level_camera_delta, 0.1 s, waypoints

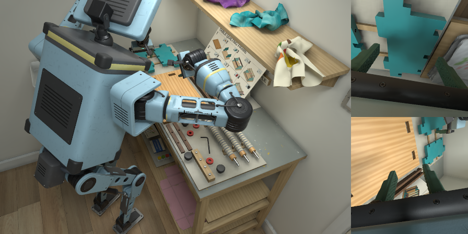R 41 786 1095, -29 71 64, -29 -70 65, 50. L -174 918 1388, -13 95 30, -94 -2 -34, 110. Base. Camera 992, 2 71 70, 100 -3 0

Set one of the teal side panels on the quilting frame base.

R500500499500500500500 L500516501503492499500 B500500500
